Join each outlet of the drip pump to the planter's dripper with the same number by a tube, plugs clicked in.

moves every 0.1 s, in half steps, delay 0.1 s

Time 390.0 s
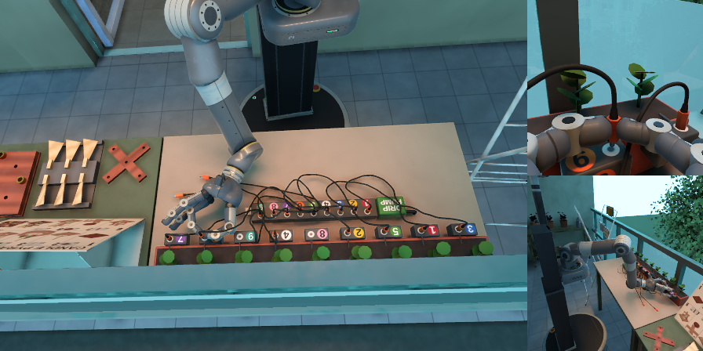C565 R441723308458504409409500542003t500484658i530595676m500511661r470595676e451629404

R500506500
R501508502
R502510501t500510495m500485491
R502514501t500512494m500482489
R504518501t500513492m500479486
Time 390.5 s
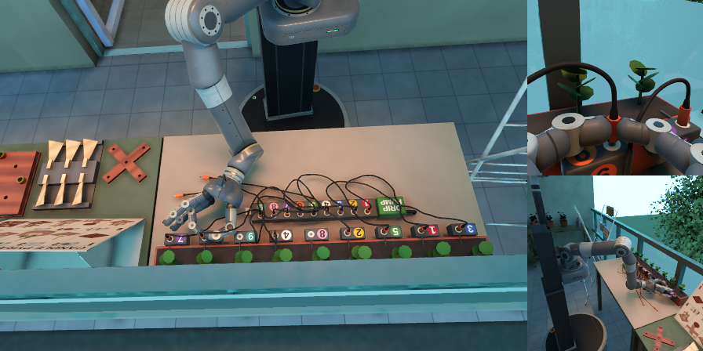C565 R441724308458503409409500542003t500484658i530594677m500511661r470595676e451631404

R501518502t500515491m500477484
R496516501t500516490m500474482
R499514504t500518488m500472479
R500514506
R499518504
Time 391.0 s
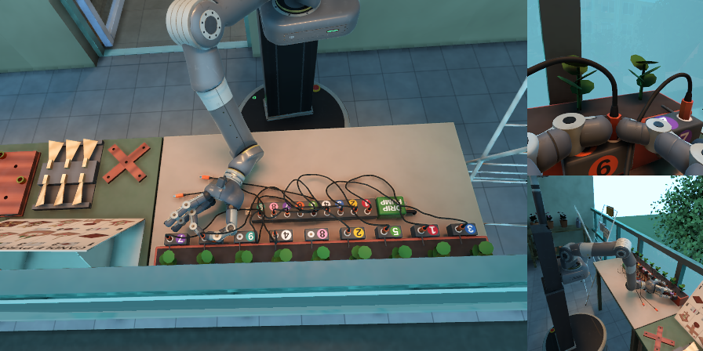C565 R441726308458503409409500542003t500485658i530594677m500511661r470595676e451633404

R501522504
hold
hold
R501516502
R501510502
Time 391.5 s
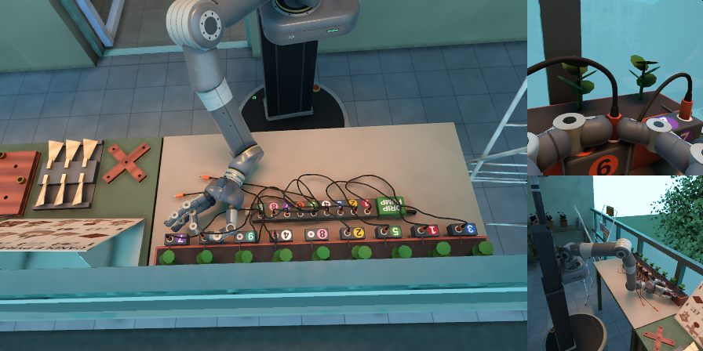C565 R441726308458502409409500542003t500485658i530594677m500511661r470595676e451634404

R502504501
R502498501
hold
hold
R502500501t500516490i500503498m500474482r500503499
R502502501t500506495i500514492m500488491r500514492
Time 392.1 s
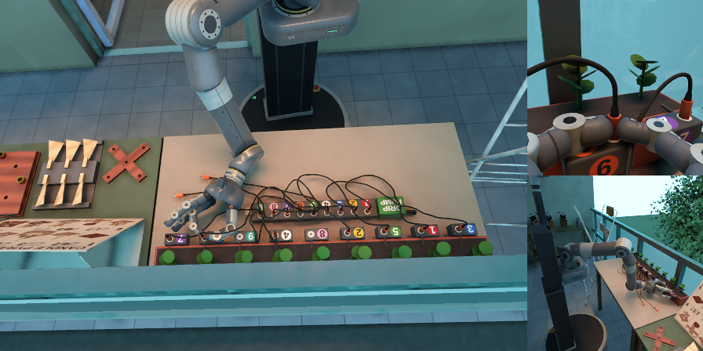C565 R441726308458503409409500542003t500485658i530594677m500511661r470595676e451633404

Rt500495499i500520489m500504497r500524485
Rt500490501i500525483m500510499r500521486
Rt500490501i500516489m500512499r500515489
R500504500t500491501m500511501r500509493
Rt500493500i500505496m500508501
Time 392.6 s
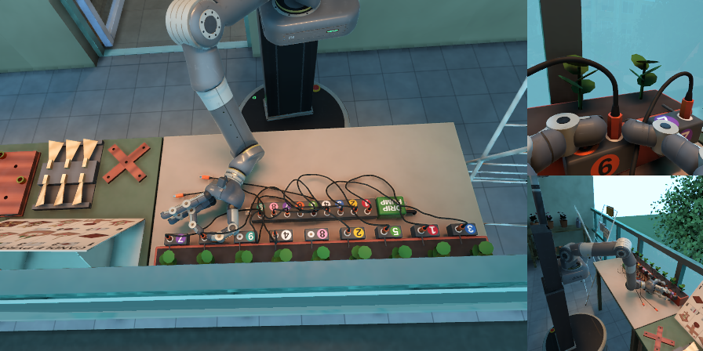C565 R441726308458503409409500542017t500478658i530618663m500518659r470618662e451633404

Ri500504496m500501501r500504497
Rt500497499m500498500
R501500502i500503497m500497500
R503498505t500501500i500503497
R507496511
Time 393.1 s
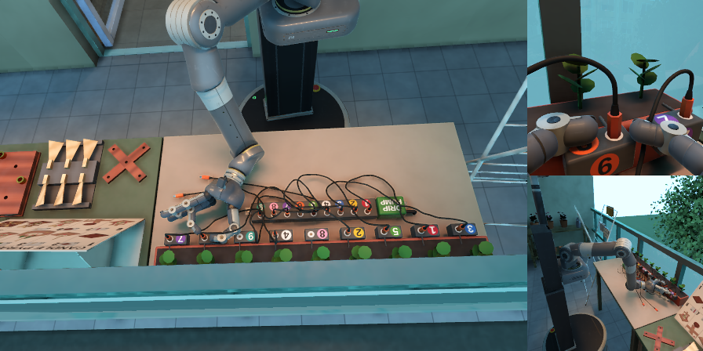C565 R441726308458504409409500542027t500472657i530621660m500523660r470625656e451633404

R508494516t500502500
R508492523503498503500t500503500
R506488530511496512500i500503497
R504486532517492518500e521450501
R504488530522490521500e529444499
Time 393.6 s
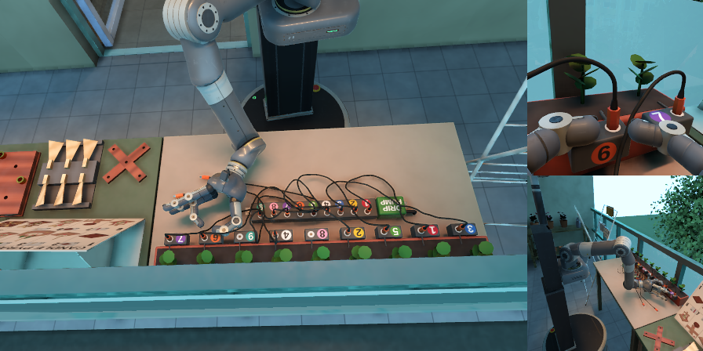C565 R443725314459506409409495541024t500475658i530620661m500522660r470625657e450628405

R503490526524490523500i500503497
R498490525526492522500
R498488523526490522500i500503497
R496490524526490522500i500506494
R494492524528492520500
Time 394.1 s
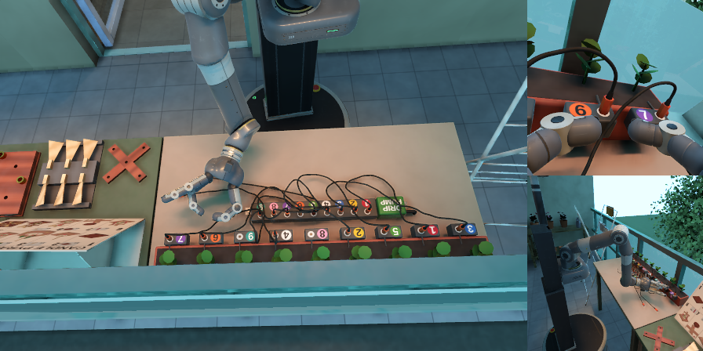C565 R443722321466519408410467527023t500476658i530618663m500522660r470625657e459612406

R490492523528492520500
R487492522528490520500
R483494521530490519500
R481496522529490517500
R482496519529490517500
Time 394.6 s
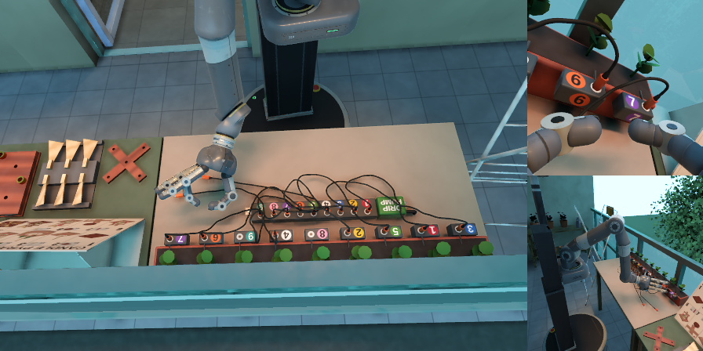C565 R440720328469537412417445507023t500476658i530619662m500522660r470625657e469598409

R480498518531490517500
R479498516531490517500
R477498516531488515500
R477498516531488515500
R477498516531488515500
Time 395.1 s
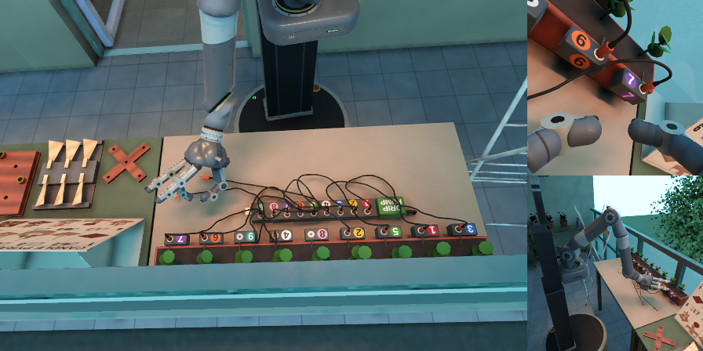C565 R435720333470556422427434480023t500476658i530619662m500522660r470625657e477589413

R477500514530488513500
R475500515530486513500
R475502515530486513500
R477502514530486511500
R476502512530484511500
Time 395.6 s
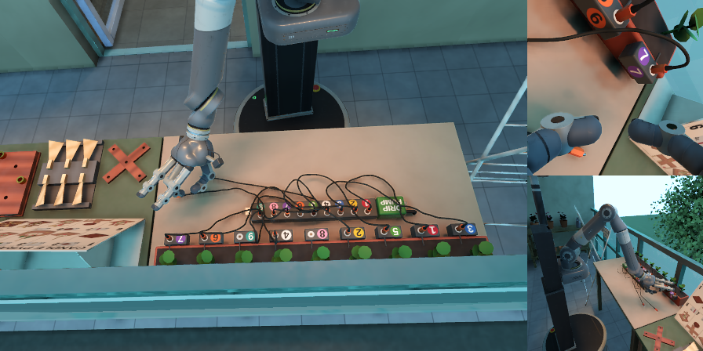C565 R428721338471571435440434455023t500476658i530619662m500522660r470625657e481584416

R475504515530484511500
R477508514530484511500
R478508512529482509500
R478510512529482509500
R477512514529480509500
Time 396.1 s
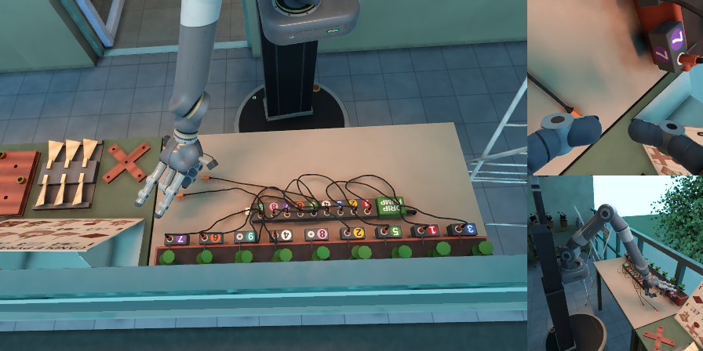C565 R422723342472585455458447427023t500476658i530619662m500522660r470625657e474584421

R482516511527480509500
R482516509527480509500
R487520507527478508500e465526501
R489524507525478508500e474528494
R491526506525478510500e485528483
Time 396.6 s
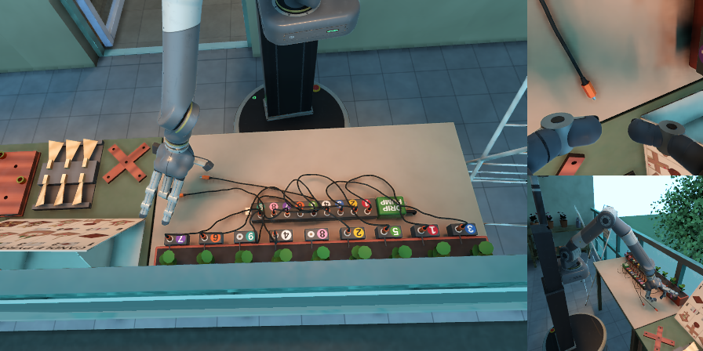C565 R416727346471592473479467408023t500476658i530619662m500522660r470625657e462589424

R495526503525478510500e493526475
R498526501525478510500
R498528501523478510500
R500528500521478509500
R501528502519480508500
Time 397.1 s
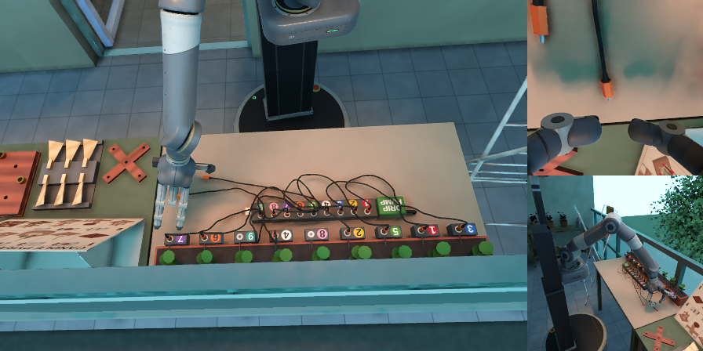C565 R414735347467594489502489401023t500476658i530619662m500522660r470625657e460597417

R500524500512488505500
R500518500
hold
hold
hold
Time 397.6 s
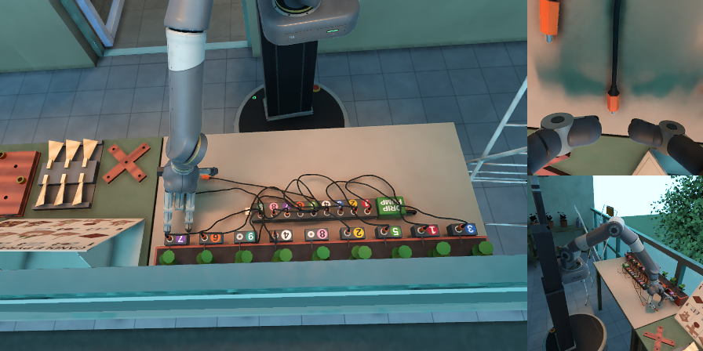C565 R414741347464593494512499401023t500476658i530619662m500522660r470625657e461601412

hold
R500508500500498500500
R502518499
R501528498
R501530498500498500500
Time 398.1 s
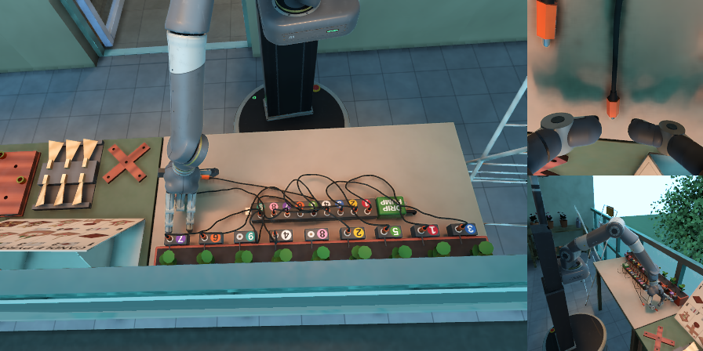C565 R414742347464593494513499401023t500476658i530619662m500522660r470625657e460603412

R502528499
R502522499
R502518499i500506495
R501516502i500505495
hold
